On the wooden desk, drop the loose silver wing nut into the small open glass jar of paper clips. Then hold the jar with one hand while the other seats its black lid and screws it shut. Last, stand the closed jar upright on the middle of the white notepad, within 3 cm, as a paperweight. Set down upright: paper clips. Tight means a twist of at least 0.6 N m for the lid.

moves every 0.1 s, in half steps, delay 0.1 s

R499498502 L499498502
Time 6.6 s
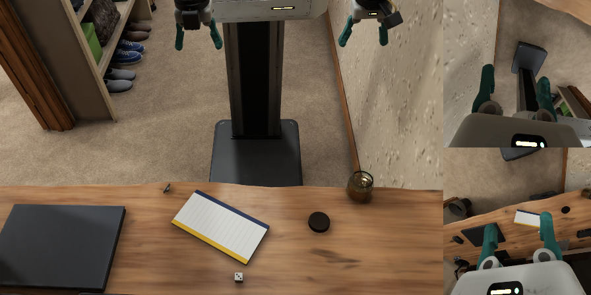C550 R478623424500600500600500494072e469532492 L568631428500600500400500506072e556531490

R501504503 L499504502
R501516503e500518500 L499516502e500518500
R501534503e499536502 L501532503e499536502
R498548503e500548500 L501546503e500548500
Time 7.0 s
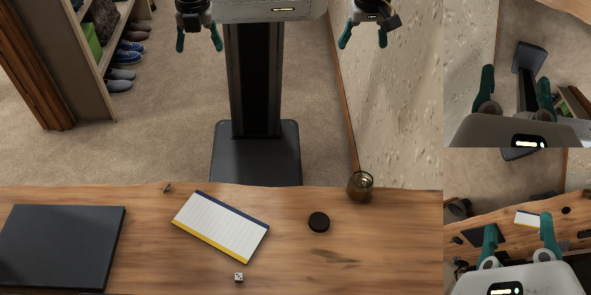C550 R479626424500600500600500494072e469533491 L568633428500600500400500506072e556532489

R498554503e502548497 L499556502e501548494
R499550502e502546497 L498552503e500546496
R499546502e501544498 L501546503e500544500
R499542502e499544502 L501540503e501544503
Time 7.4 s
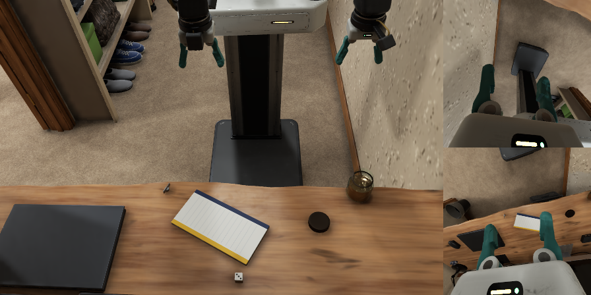C550 R478636424500600500600500494072e469543491 L568644428500600500400500506072e557542488

R500536504e498544503 L501536503e500544504
R501524503e497538508 L499524502e498538511
hold
L499500502
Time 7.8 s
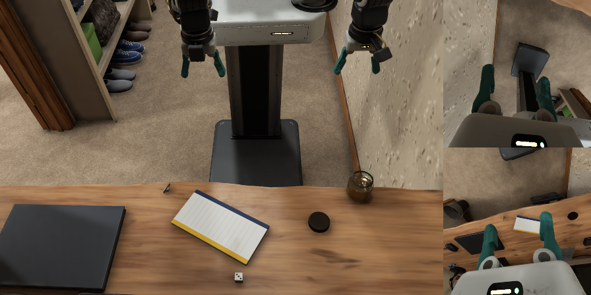C550 R479643424500600500600500494072e469551492 L568650428500600500400500506072e556550490

R499498502
hold
hold
R493508496500502500500
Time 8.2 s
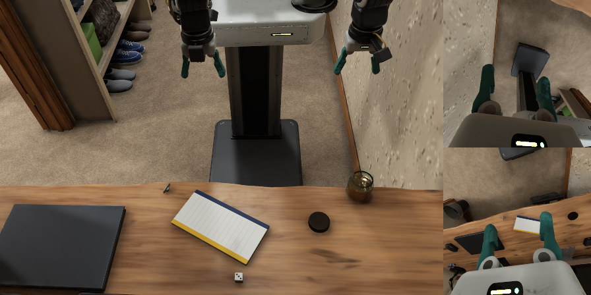C550 R479643424500600500600500494072e469552492 L568650428500600500400500506072e556551490

R486520489500504500493
R473540476500508500500
R461556464498514499487
R452572453498518499500
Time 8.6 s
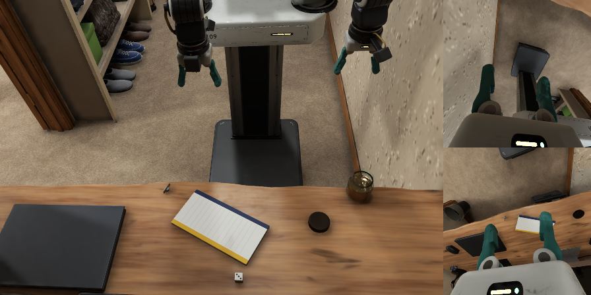C550 R475649420500600501599500490064e470553487 L568650428500600500400500506072e556551490

R446580447497518501493
R442586445499518502500
R441586444497520501494
R441588444497520501500
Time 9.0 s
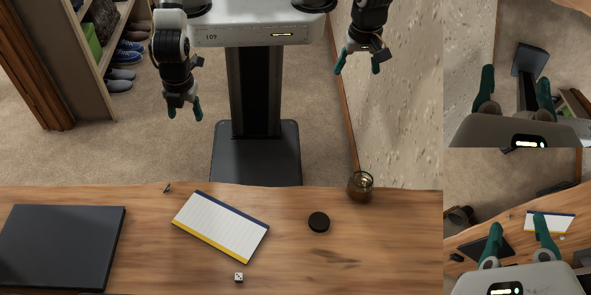C550 R464665409500600501597500477048e471561471 L568650428500600500400500506072e556551490

R444588446497518501500
R448588448497516501500
R450586452497516501500
R457576459497512501500
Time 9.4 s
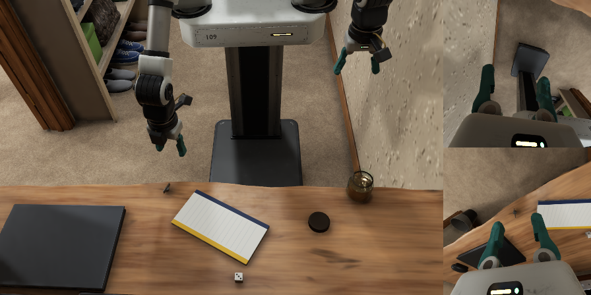C550 R453683398500600501594501465046e468575455 L568650428500600500400500506072e556551490

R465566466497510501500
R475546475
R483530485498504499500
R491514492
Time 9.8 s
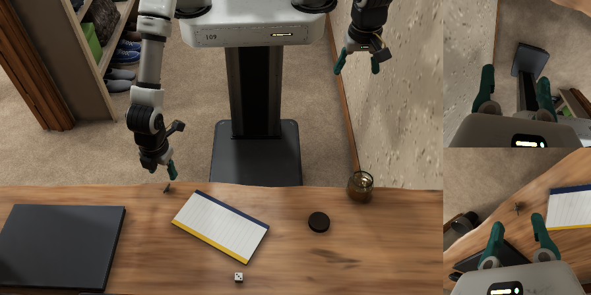C550 R447695392500600501592501460046e464588446 L568650428500600500400500506072e556551490

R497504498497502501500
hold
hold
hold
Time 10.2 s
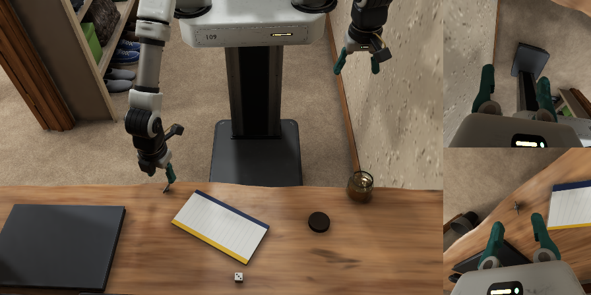C550 R446697391500600500591500459046e463590445 L568650428500600500400500506072e556551490

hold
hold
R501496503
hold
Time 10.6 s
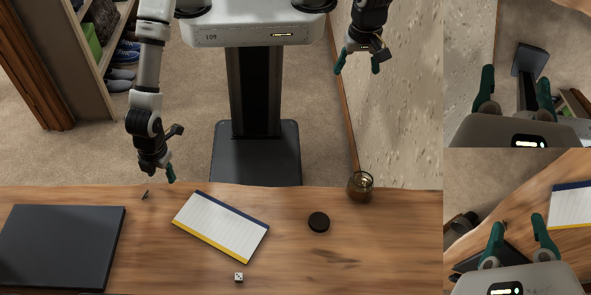C550 R446697391500600500591500459046e463590445 L568650428500600500400500506072e556551490

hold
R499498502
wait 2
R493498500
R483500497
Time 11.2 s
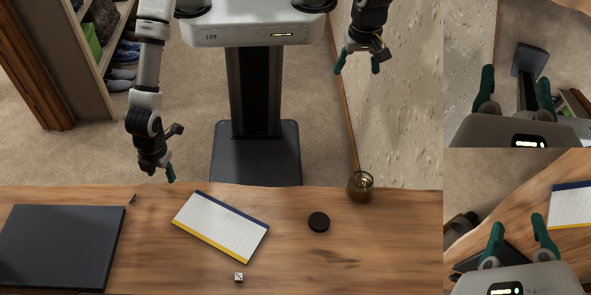C550 R446696391500600500591500459046e463590445 L568650428500600500400500506072e556551490

R469502490
R455502486
R439502481
R431502478
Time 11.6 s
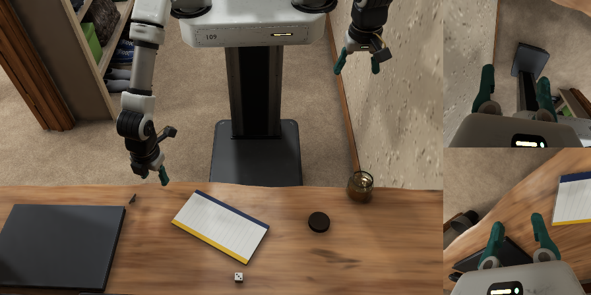C550 R440697389500600500591500459046e460592444 L568650428500600500400500506072e556551490

R436502478500502500500
R445502482
R460500489
R474500493
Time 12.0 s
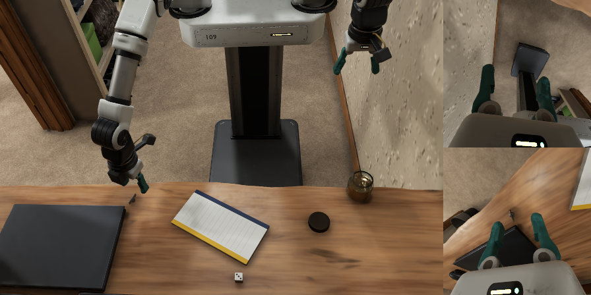C550 R428698385500600501591500458046e453599443 L568650428500600500400500506072e556551490

hold
hold
hold
hold
hold
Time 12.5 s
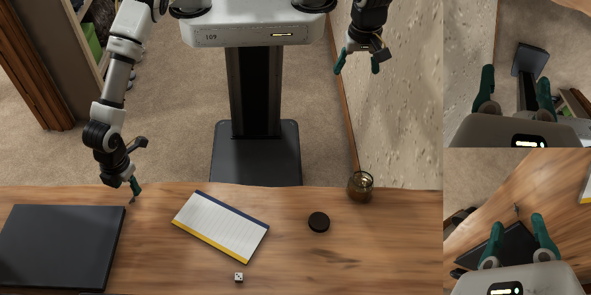C550 R424698384500600500591500458046e451601443 L568650428500600500400500506072e556551490

R499506502500500500496
R498518499500500500486
R498536499498498499500
R497548501
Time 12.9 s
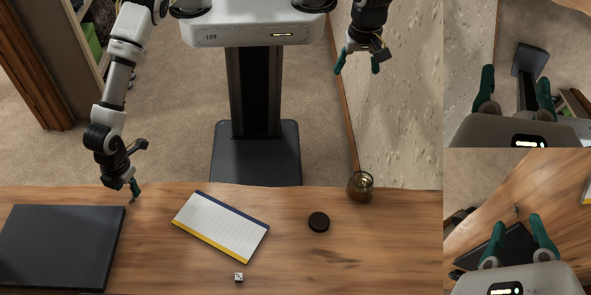C550 R424701383500600500591500458032e450603442 L568650428500600500400500506072e556551490

R499548502
R499540502
R500528500
R502516501
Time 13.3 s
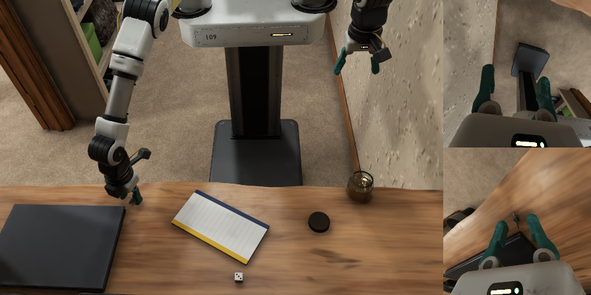C550 R424710383500600500591500459032e449610441 L568650428500600500400500506072e556551490

R502506501
hold
hold
R501498503500500500468
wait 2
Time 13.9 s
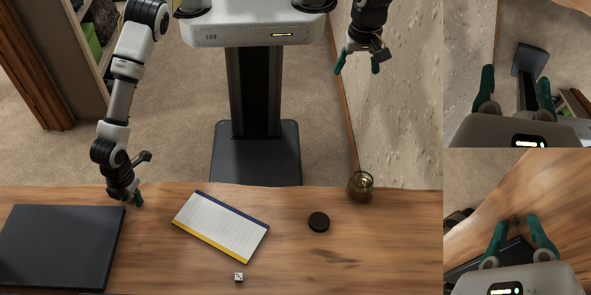C550 R424712383500600500591500459032e449613441 L568650428500600500400500506072e556551490

hold
hold
hold
hold
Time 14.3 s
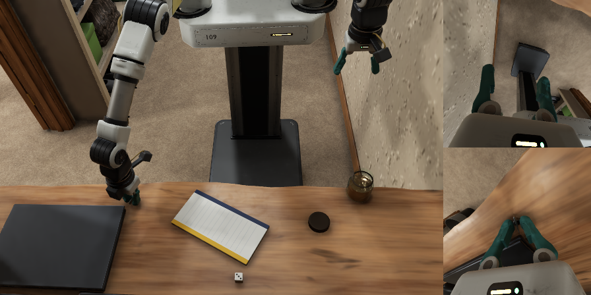C550 R424712383500600500591500459010e449613441 L568650428500600500400500506072e556551490

hold
R502488501498498499500
R506476501497496498500
R515460502495492497500
R527450503492490497500
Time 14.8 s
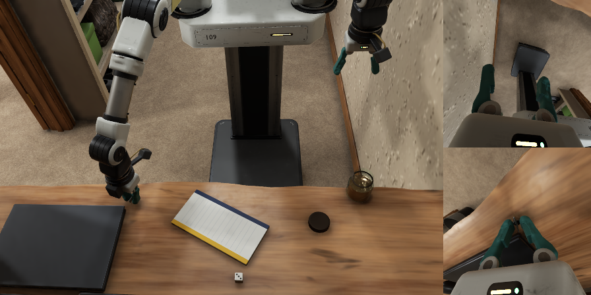C550 R424709383501600498592498461010e449610442 L568650428500600500400500506072e556551490

R547444501490488496500
R568448500489486495500
R590462500490486494500
R606476500492486495500
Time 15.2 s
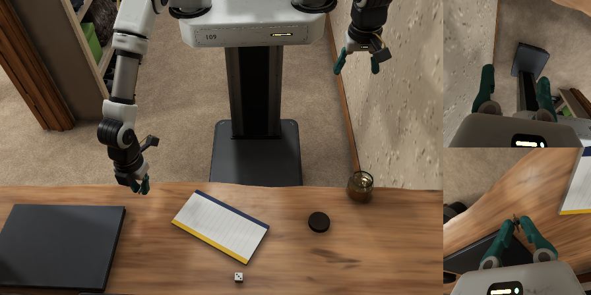C550 R435699383504600491595493469010e452597444 L568650428500600500400500506072e556551490

R615482501492486495500
R618484503490488496500
R619486502490488496500
R619486502492488495500
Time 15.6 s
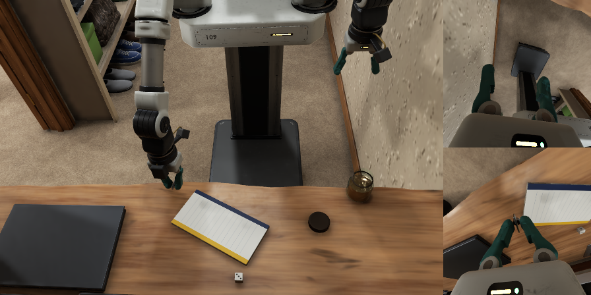C550 R458696383508599485597489478010e460589446 L568650428500600500400500506072e556551490

R617486502492486495500
R618486503490488494500
R617486502489488495500 L501498503
R617486502489488495500 L505498503
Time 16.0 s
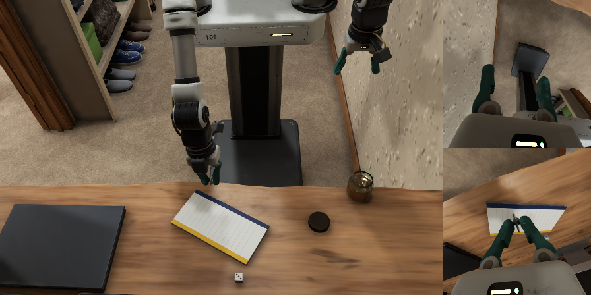C550 R482693383513597480598484488010e470586447 L568650428500600500400500506072e556551490

R619484502490486494500 L511498502
R619484502490488494500 L516498501
R618486503492488495500 L522498499
R615486501490488496500 L525498502
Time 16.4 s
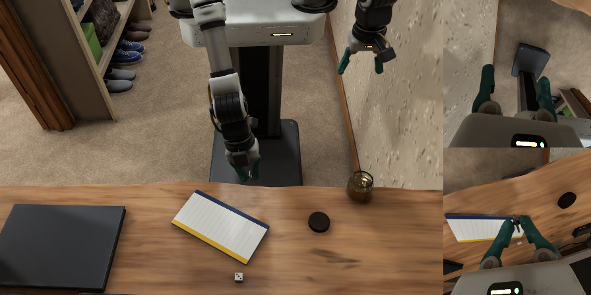C550 R503691383518595475598481496010e480585449 L570650428500600500400500506072e557551490

R617486502489488495500 L528498501
R618484503489486495500 L528498501
R616484504489486495500 L525498502
R617484502490488494500 L521498501
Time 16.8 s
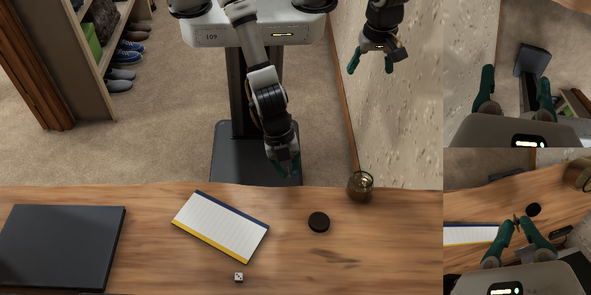C550 R530688383523593470597478508010e491588452 L577650428500600500400500506072e558551488

R614486503490490494500 L513498501
R611488504492490495500 L509498501
R605492502492492497500
R598494502494494499500
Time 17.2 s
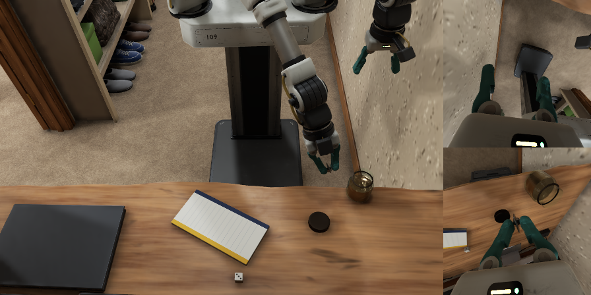C550 R553686383528590467596476516010e502594455 L580650427500600500400500506072e559552488

R583498503497496498500
R567500502
R544500502
R527500503
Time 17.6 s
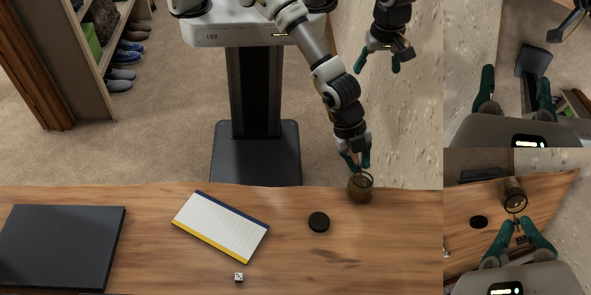C550 R568686383529589466595476519010e510605458 L580650427500600500400500506072e559552488

R512498500
hold
R497498501
hold
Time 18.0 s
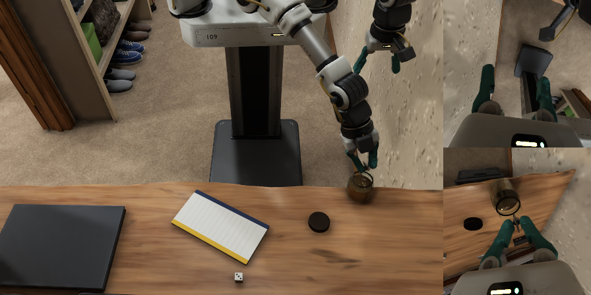C550 R572686383530589466595476519010e511610458 L580650427500600500400500506072e559552488

hold
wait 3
R496496502 L495496504
hold
hold
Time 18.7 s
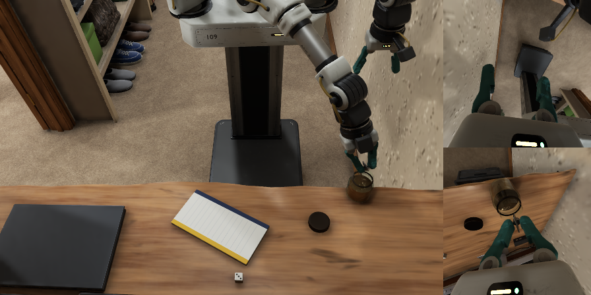C550 R572686383530589466595476519010e511609458 L579650427500600500400500506072e558552488

R498498503
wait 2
R497502501
R498508499
R499510497
